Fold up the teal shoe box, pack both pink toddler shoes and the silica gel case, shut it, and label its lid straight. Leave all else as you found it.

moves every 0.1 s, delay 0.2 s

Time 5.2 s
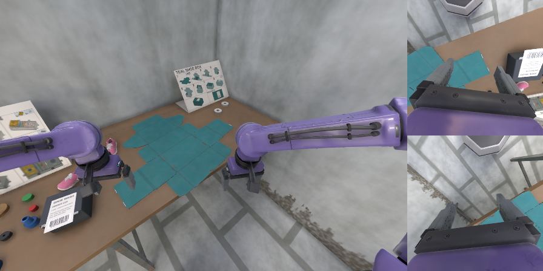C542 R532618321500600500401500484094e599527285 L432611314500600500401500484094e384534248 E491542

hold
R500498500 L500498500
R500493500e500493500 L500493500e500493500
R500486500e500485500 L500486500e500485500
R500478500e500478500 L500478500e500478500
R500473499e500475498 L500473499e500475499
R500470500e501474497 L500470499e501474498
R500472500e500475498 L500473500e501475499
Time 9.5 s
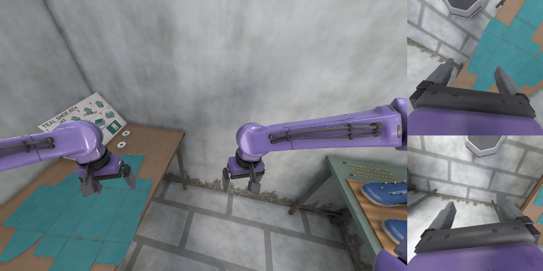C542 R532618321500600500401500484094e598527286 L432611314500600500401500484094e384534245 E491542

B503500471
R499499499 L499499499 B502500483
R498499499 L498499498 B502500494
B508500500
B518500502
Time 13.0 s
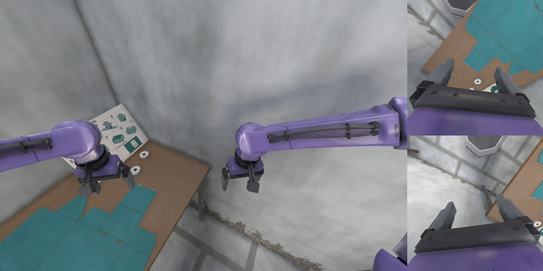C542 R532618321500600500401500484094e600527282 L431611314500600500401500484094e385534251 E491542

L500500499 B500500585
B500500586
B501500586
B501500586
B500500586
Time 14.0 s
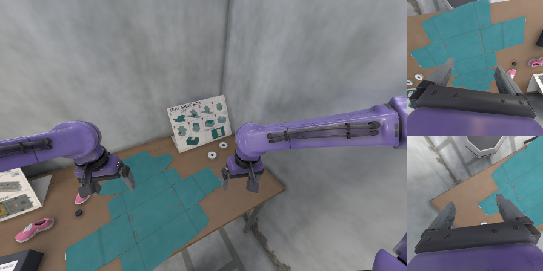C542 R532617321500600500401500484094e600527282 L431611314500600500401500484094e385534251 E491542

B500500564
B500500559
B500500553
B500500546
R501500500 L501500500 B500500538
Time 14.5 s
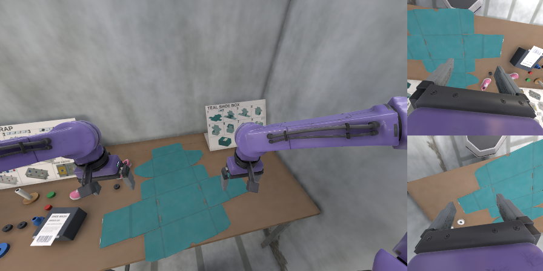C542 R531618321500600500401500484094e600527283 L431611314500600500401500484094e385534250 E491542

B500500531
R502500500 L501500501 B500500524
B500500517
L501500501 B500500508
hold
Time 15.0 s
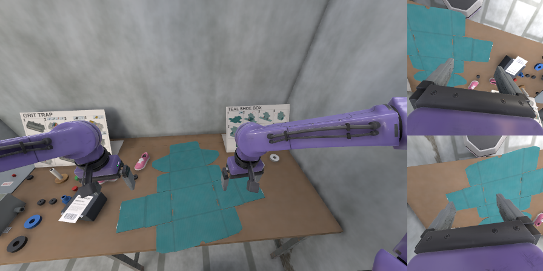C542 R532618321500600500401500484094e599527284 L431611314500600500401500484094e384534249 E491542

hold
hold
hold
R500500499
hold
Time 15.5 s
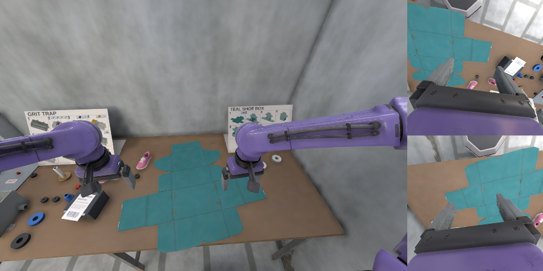C542 R532618321500600500401500484094e598527285 L431611314500600500401500484094e384534248 E491542

hold
hold
E501503
E508519
E518542
E525559
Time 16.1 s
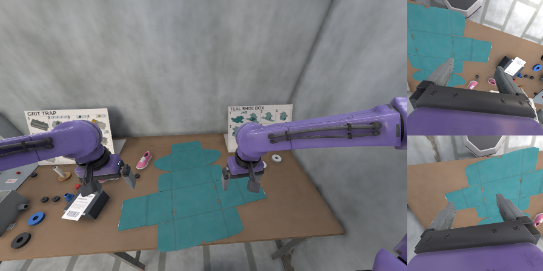C542 R532617321500600500401500485094e599527284 L432611314500600500401500485094e384534248 E491542

E523555
hold
hold
hold
hold
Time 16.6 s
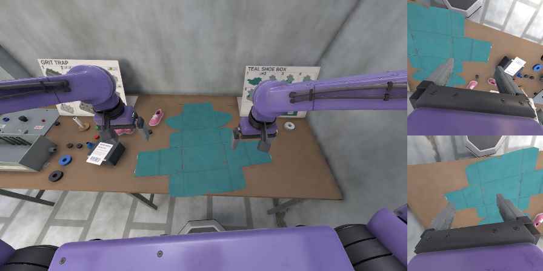C556 R541613321500600500400500495094e604523277 L441607324500600500400500495094e387530264 E497556

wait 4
L500502503
L500505509500500501500e502503509
L501510516501500502500e504506516
L502515523501500503500e506510523
L503520529501500503500e508514528
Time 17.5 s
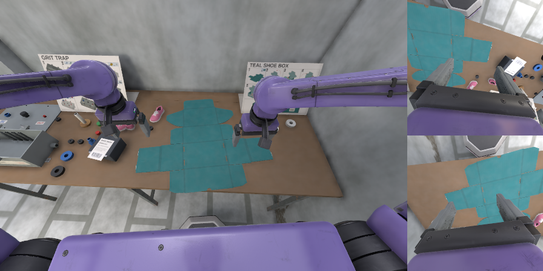C557 R541613321500600500400500495094e604523277 L441607326500600500400500495094e387530266 E497556

L505526534502500503500e510520533
L508532536502500502500e511525536
L511538536e512531537
L513543534501499501500e512537536
L515548531e513543534
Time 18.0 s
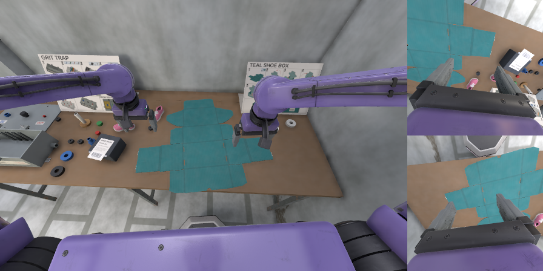C557 R541613321500600500400500495094e604522277 L443617339495600501400495495094e392537279 E497556

L517550526501499499500e513543529
L516550521501498499500e512545524
L515547515500497498500e510544518
L513543510e510539514
L510537507500498498500e508531509
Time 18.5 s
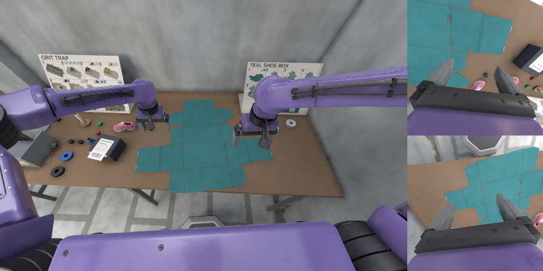C557 R541613320500600500400500495094e604522277 L450639353494600501400494494094e398556295 E497556

L507528504500498499500e506525506
L505517502
hold
L501502500
hold
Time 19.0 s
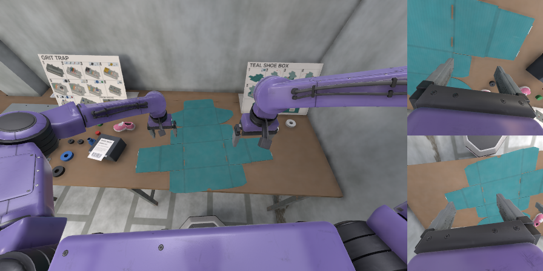C557 R541613321500600500400500495094e604522277 L454655356496600499401496490094e402570299 E497556

hold
hold
R500500502
R499501507500499500500e499504505
R497504514501498500500e499508511
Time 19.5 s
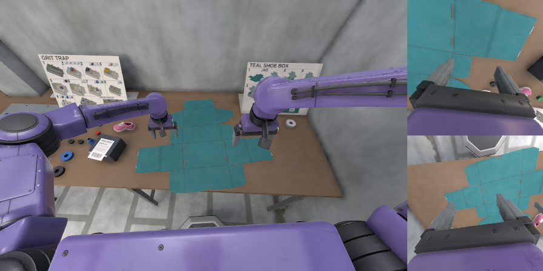C557 R541613321500600500400500495094e604523277 L454656356496600500401496490094e402570299 E497556

R495507523502496500500e498514518
R494510531502495500500e497518524
R493514538502495501500e497524528
R494518543502495501500e496530531
R495524546502496501500e497536532
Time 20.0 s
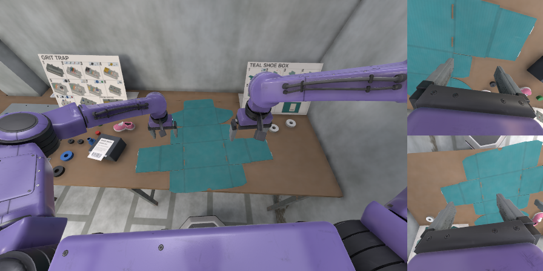C557 R540616330500600502400500490094e603527283 L454655356496600500401496490094e402570299 E497556

R498529547502497501500e497541531
R502534546502498500500e496545529
R506539543e498548524
R511543539501501499500e498549520 L500500500
R515545533500502499500e499549515
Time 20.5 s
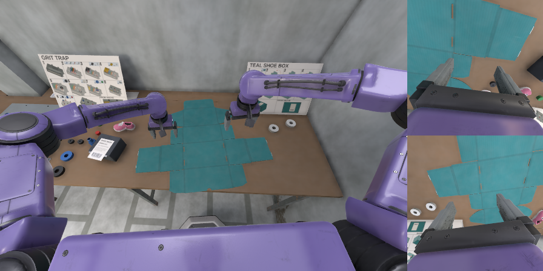C557 R538629351499600503401500485094e600543298 L454655356496600500401496490094e402570299 E497556

R518545526499503499500e499544510
R519542519499503498500e500540506
R518536513499503498500e500531503
R515528507499502498500e500525502
R511519504e501516500
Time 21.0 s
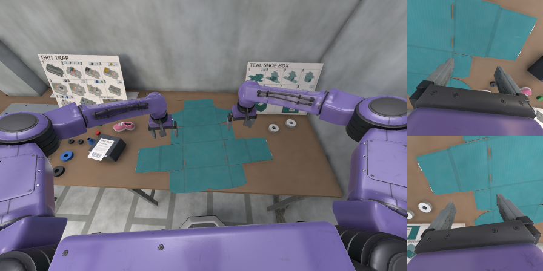C557 R546649364502600501401502488094e599565305 L454655356496600500401496490094e402571299 E497556

R506510502500501499500e501508500
hold
hold
hold
R502514507500500500460 L496515507500500500460
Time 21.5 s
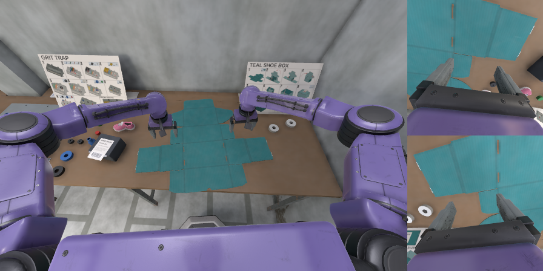C557 R549655366503600500401503490094e599572306 L454655356496600500401496490094e402570299 E497556

R504529515500500500460 L493530514500500500460
R506540520500500500460 L490541519500500499460
R505540522501500500460e480526507 L491540520500500499460e514526506
R505535519501500500460e481525505 L491535518501500500463e513525504
R504528514501500500475e483521504 L493528513
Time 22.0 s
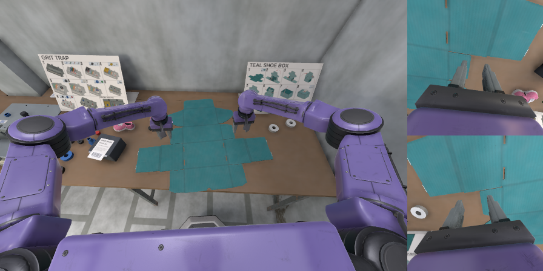C557 R551665371503600500401503490039e594576308 L452666361497600499401497490022e405575301 E497556

R503516508e489511502 L496517508
R501507503e496507501
Re500501500
hold
hold
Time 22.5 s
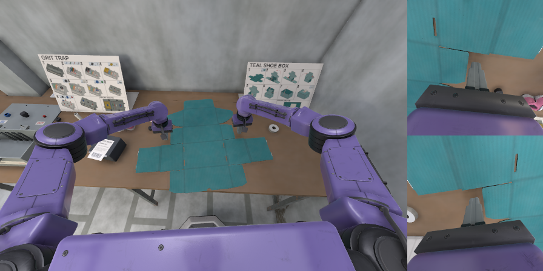C557 R552675376504600500401504490000e588584310 L450675366497600500401497490000e411583302 E497556

R498511499 L501510500
R497521499 L501521500
R497525499 L502524500
R498518500 L501519500
R499510499 L502510500
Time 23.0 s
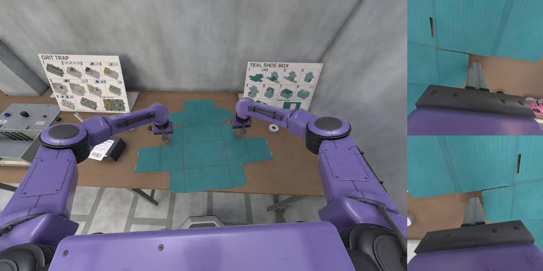C557 R551680376503600500401503490000e586586310 L450680366497600500401497490000e412585303 E497556

R498504499 L503505499
R495500499 L505500500
R493500499 L507500500
R495500500 L506500501
hold
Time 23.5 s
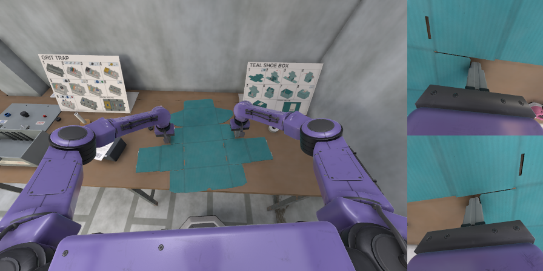C557 R550683375503600501401504490000e584589310 L451683366496600500401496490000e415588304 E497556

L502500501500500499500
hold
hold
R498493500500500501500 L503494500
R497486500500500502500 L504486500500500498500
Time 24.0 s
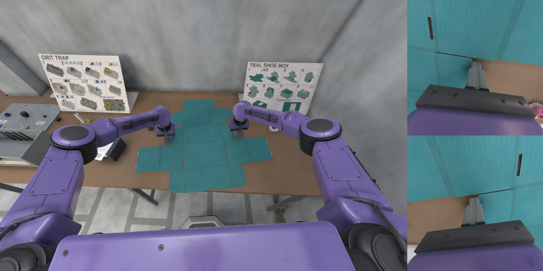C557 R550683375504600501401504490000e583589310 L452683366496600500401496490000e415588304 E497556

R492476499500500504500e511490499 L508476501501500496500
R487470498500500505500e511488499 L513469501501500495500e489487498
R480468498500500505500e507487500 L520467502501500494500
R478472498499500506500 L521473501500500494500
R498487500499500510500 L502487500501500491500
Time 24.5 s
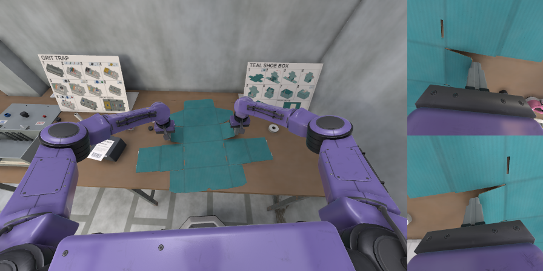C557 R547675375501600501400501490000e587585310 L454675366500600501401500490000e412584303 E497556

R521504503498500514500 L478504498501500487500
R529523503498500517500 L471522498502500483500
R517533502498500518500 L483534498502500482500e480530482
R499531499499500517500 L501531500502500483500
R487519499499500514500 L513519502501500485500
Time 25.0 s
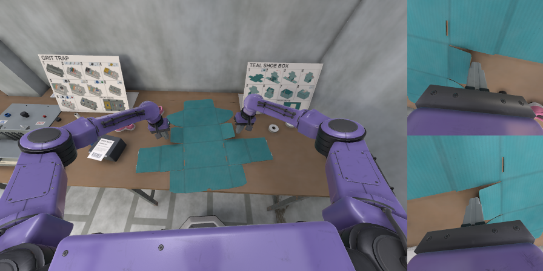C557 R551675375482598498402482490000e593586307 L451675366518598502402518490000e404584299 E497556

R482499499500500509500 L518498502
R482483498 L518483501501500496500
R479474497e505490501 L521474501
R473475496 L527475502
R469482496500500498500 L532482503499500501500
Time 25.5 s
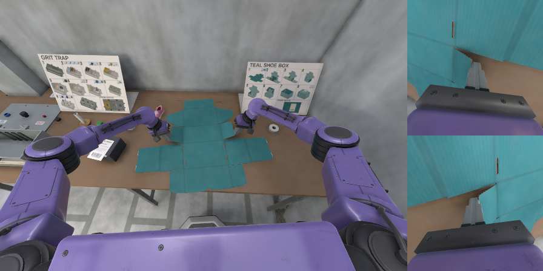C557 R545677375466594497406466491000e593592306 L456677366534594504406534490000e402591296 E497556

R466488497500500496500 L534488504499500504500e520494512
R466497497500500494500 L534496503499500506500
R467504497500500492500 L533504503499500508500
R470510496501500490500 L530510503499500510500
R473514497501500489500 L527515503499501511500
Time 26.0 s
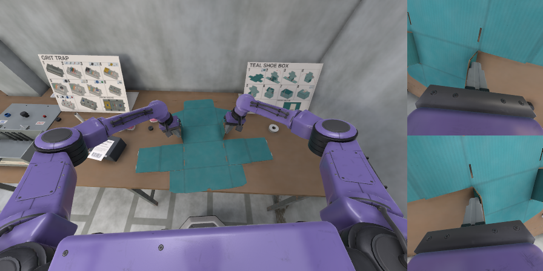C557 R531671374471596498405471491000e590587308 L470671368529596503405530490000e409587301 E497556

R478518498501500489500e468507506 L522518502499500511500
R483521499501500490500 L518521502499500511500
R488521499501500491500 L512520501500500509500
R493518499501500493500 L507517501500500507500
R497511499501500495500 L503511500500500504500
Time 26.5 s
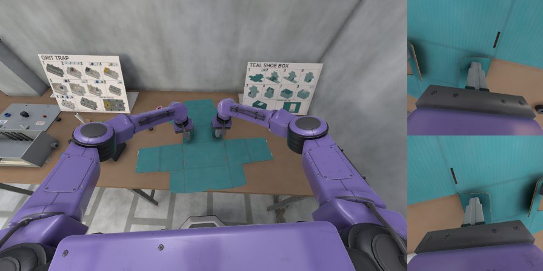C557 R520678373488599499401488490000e575589312 L481679369512599501401513490000e427588307 E497556

R500503500501500499500 L500503500
R506490500500499505500 L494490499501500495500e478496499
R513477501498499512500 L486477499501500489500e456490495
R527469503498500516500 L472469498502500484500
R538471501498500516500 L462471493501500484500
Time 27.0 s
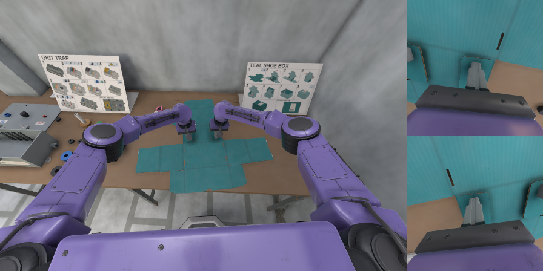C557 R520679372489599500401489490000e571590312 L481680368511599501401511490000e432590307 E497556

R547478488499500509500e557490481 L457479479501500491500
R549485473500500499500e555486479 L458485464500500500500e446483477
R547491461501500493500e551482476 L462491451499501507500e453481477
R544495454501500490500e545482475 L466494446498500510500e461482477
R535501448500500490500e538486475 L476501442498500511500e471486480
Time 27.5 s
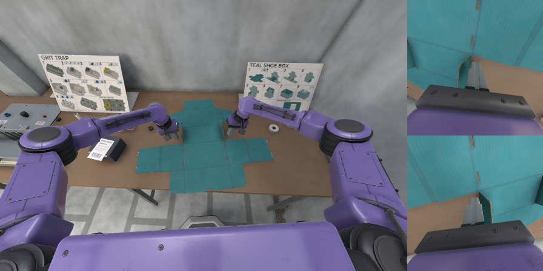C557 R539669367477597498403477490000e595584306 L464669360524597504403524490000e404583299 E497556

R527507444500500489500e531489477 L485507440498500511500e478489483
R520511442500500489500e525493479 L493511439498500510500e487493489
R517513441500500489500e521495480 L496512439498500510500e490496492
R516513440500500490500e518498482 L497512438498500510500e493498493
R514512443500500490500e515499484 L497512441498500510500e497500497
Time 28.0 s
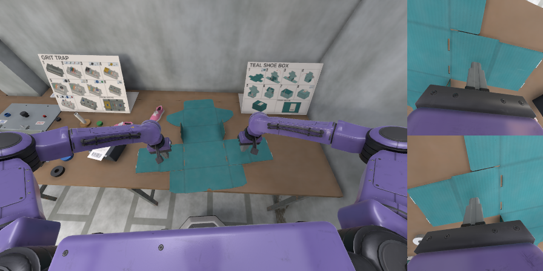C557 R553671342493600500401493490000e613578295 L455671333508600502401508490000e391577291 E497556

R510508461 L498508460499500507500
R504503482500500497500 L499504482
hold
hold
hold
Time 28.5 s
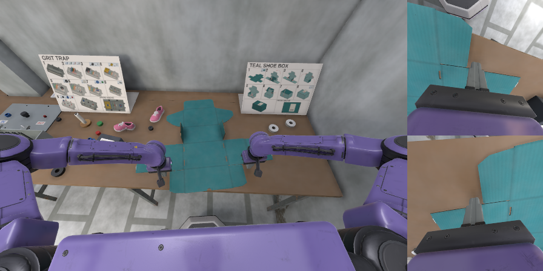C557 R557675325503600501401503490000e619578289 L455675315497600501401497490000e389577289 E497556

R500511500 L502511499
R500522499 L503521498
R500525499 L503525499
R499519501 L502519501
R497510500 L502510501
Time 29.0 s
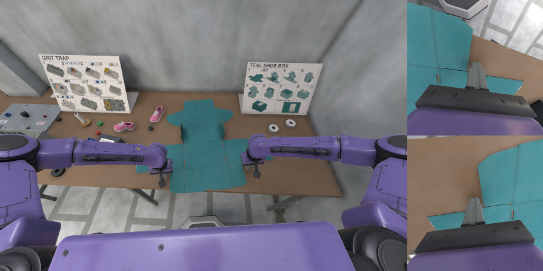C557 R557680324503600501401503490000e617579290 L455680314497600500401497490000e391579291 E497556

R497504500 L503504500
R495501499 L505501500
R493501499 L508501500
hold
L505501501
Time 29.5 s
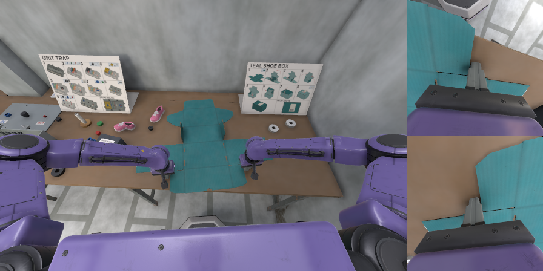C557 R556684325504600501401504490000e616581292 L457684315497600500401497490000e393581293 E497556

hold
hold
R498494500500500501500 L503494501e496501497
R496486500500500502500 L504486501500500497500e494497495
R492476500500500504500 L508475501500500496500e491490494
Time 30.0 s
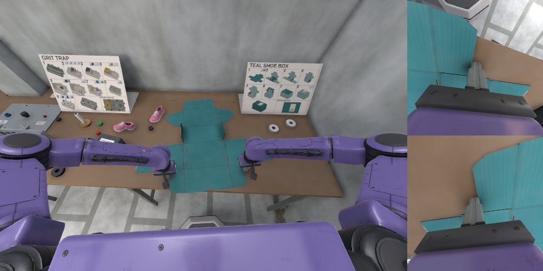C557 R555684324504600501401504490000e615581293 L457684315496600500401496490000e394581293 E497556

R486469498500500505500 L512469501501500495500
R480469497499500505500 L520468501501500495500
R479473497499500506500e502495498 L521473501501500494500
R498488500499500510500 L501488500501500490500
R522504503499500514500 L478504498501500486500
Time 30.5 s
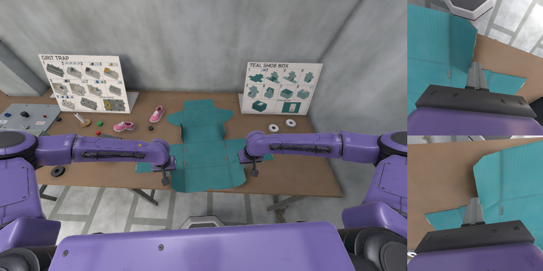C557 R551672324500600500400500490000e617577291 L462672315501600501401501490000e391577292 E497556

R528522503498500517500 L472522497501500483500
R516532501498500518500 L483533497502500482500e476521466
R499531499499500517500 L501531499502500483500e490521482
R487519500499500514500 L513519503502500486500e497516492
R482499500499500509500 L518499504501500491500
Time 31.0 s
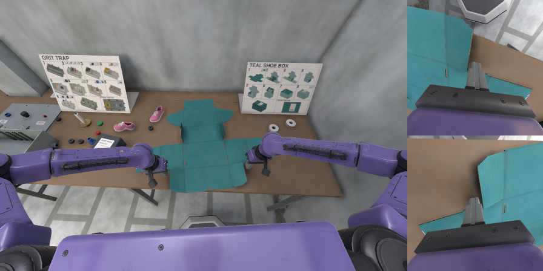C557 R556678325476597497403476490000e624579282 L456678315524597502403524490000e381579280 E497556

R482483499 L518483502
R479475497 L521474501
R473476496 L527475501
R469482496500500499500 L531482503500500501500
R467488497501500497500e485500520 L534488504500500503500
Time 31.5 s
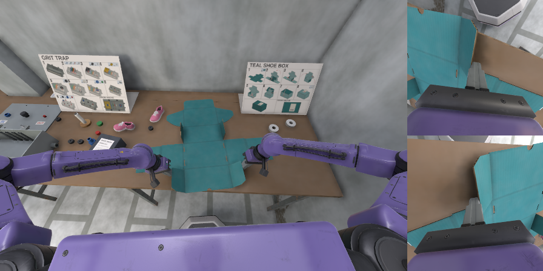C557 R549675324466594497406466490000e624580281 L464675315534594504407534491000e380581279 E497556

R466496497501500494500e480502526 L534496504499500506500
R467504496501500492500e474505530 L533503503499500508500
R470510496501500490500 L530510503499500510500
R473514497501500489500 L527514503499500511500e541506530
R478518498501500489500 L522518502499500511500e538509524
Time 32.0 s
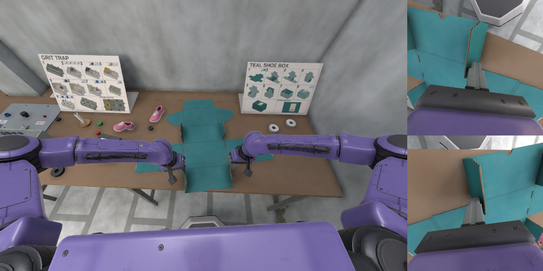C557 R534672322474597498404474490000e617580291 L479671317526596503404526490000e391580291 E497556

R483520499501500490500 L517520502499500510500
R489520499501500492500 L511520501499500509500
R493517499501500493500 L507517501500500507500
R497511499 L503511500500500504500
R500503499 L500503500500500500500
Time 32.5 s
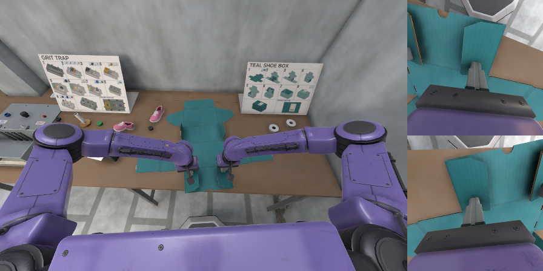C557 R525680321491600499401491490000e601583303 L487680318510600501401510490000e409583302 E497556

R505490500499499506500 L495489499500500494500
R513477501499499512500e537493477 L487476499501500488500e460492481
R526470503499500516500e552490462 L473469498502500484500e441489467
R538472504498500516500e554491453 L461472496502500484500e436491456
R547478513499500508500 L451479502501500492500e448488459
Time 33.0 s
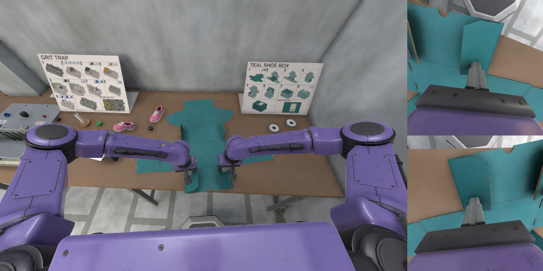C557 R528676321484599499402484490000e604581301 L485676317516599502402516490000e407582300 E497556

R552485523500500499500 L445486511500500501500e465488468
R553491530501500493500 L442492518499500507500
R554496533500500491500 L441496521499500509500
R552501533500500492500 L442501522499500509500
R551505534501500493540 L443506522499500508540e489497486
